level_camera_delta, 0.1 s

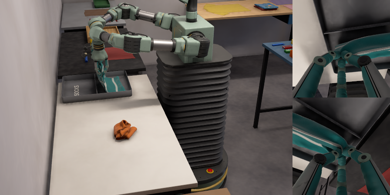R -319 827 2058, 1 100 0, -18 0 98, 2, tips 0 -6 148, 9 5 148, -8 7 148. L -286 826 1882, 0 100 0, -54 0 84, 2, tips 0 8 148, 7 -4 149, -9 -4 149. Base. Camera 977, -1 47 88, 100 2 0

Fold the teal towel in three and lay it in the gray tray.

R477491496500500500530t500527482i470482474m530480474 L477490495500500501532t500474483i468519473m534519473
